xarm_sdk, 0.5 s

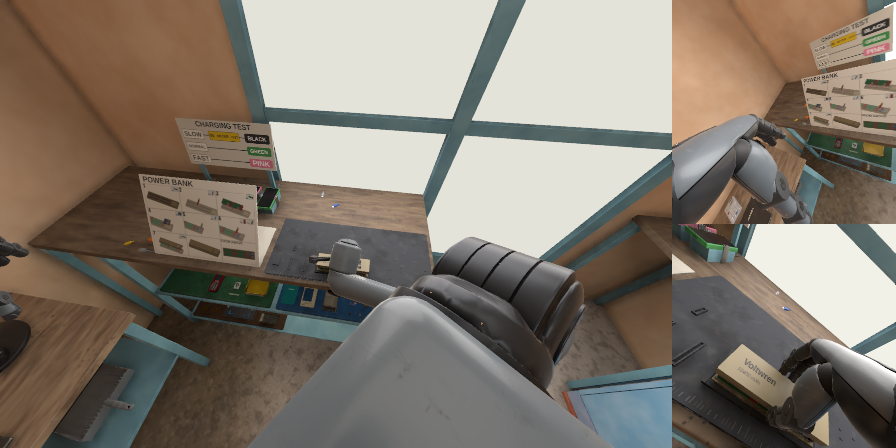R 386 -362 904, 0 0 -100, 60 -80 -1, 43, tips 16 16 123, 26 75 125, 6 76 125, -13 42 56. L 538 176 1288, 0 0 -100, -100 0 0, 96, tips 17 13 122, 29 -106 123, 6 -107 125, -18 -107 121. Base. Head -44 49. Camera 106 -54 1579, 47 -46 -75, -70 -72 0
right.set_servo_cartesian([386.2, -361.8, 903.7, -179.7, 0.1, 36.7])
right.set_gripper_position(380)
right.move_thumb(16.4, 16.2, 123.4)
right.move_index(26.1, 75.5, 124.6)
right.move_middle(5.6, 75.7, 124.7)
right.move_ring(-13.5, 42.0, 56.3)
left.set_servo_cartesian([537.7, 175.9, 1288.2, 180.0, 0.0, -90.0])
left.set_gripper_position(850)
left.move_thumb(16.9, 12.7, 122.0)
left.move_index(29.1, -106.0, 123.5)
left.move_middle(5.6, -106.9, 124.6)
left.move_ring(-18.0, -107.0, 121.0)
base.move(0.0, 0.0, 0.0)
head.move(-44.3, 48.9)

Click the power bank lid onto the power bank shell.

right.set_servo_cartesian([386.8, -361.3, 898.5, -178.3, 1.3, 36.7])
right.set_gripper_position(248)
right.move_thumb(19.5, 44.9, 116.2)
right.move_index(25.2, 60.0, 121.6)
right.move_middle(5.6, 61.2, 120.3)
right.move_ring(-13.4, 42.1, 56.2)
left.set_servo_cartesian([537.9, 175.7, 1288.1, 180.0, 0.0, -90.0])
